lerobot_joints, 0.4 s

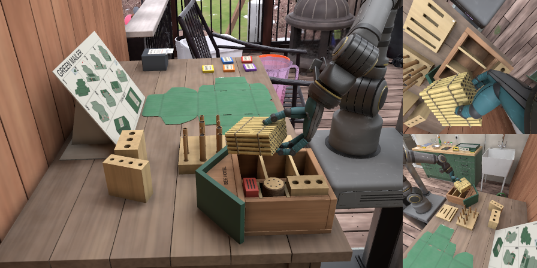R joints -49 -12 9 122 -32 53 -94, 340 235 1023, 93 -10 -35, -33 19 -93, 43, tips 13 10 105, 17 65 105, 3 66 105. Torso joints 484. Base. Camera 483 894 1400, 1 -87 -49, -100 1 -3
{"j1.pos": -49.5, "j2.pos": -11.7, "j3.pos": 9.2, "j4.pos": 122.4, "j5.pos": -31.6, "j6.pos": 53.4, "j7.pos": -93.6, "grip.pos": 53, "thumb_x.pos": 13.3, "thumb_y.pos": 10.3, "thumb_z.pos": 104.5, "index_x.pos": 17.2, "index_y.pos": 65.4, "index_z.pos": 105.1, "middle_x.pos": 2.7, "middle_y.pos": 66.1, "middle_z.pos": 105.1, "t1.pos": 483.7, "forward.pos": 0.0, "left.pos": 0.0, "turn_left.pos": 0.0}

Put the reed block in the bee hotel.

{"j1.pos": -46.9, "j2.pos": -6.6, "j3.pos": 9.6, "j4.pos": 113.4, "j5.pos": -32.3, "j6.pos": 56.7, "j7.pos": -79.9, "grip.pos": 35, "thumb_x.pos": 14.3, "thumb_y.pos": 41.3, "thumb_z.pos": 96.5, "index_x.pos": 16.9, "index_y.pos": 45.0, "index_z.pos": 100.1, "middle_x.pos": 3.7, "middle_y.pos": 55.1, "middle_z.pos": 103.1, "t1.pos": 483.8, "forward.pos": 0.0, "left.pos": 0.0, "turn_left.pos": 0.0}
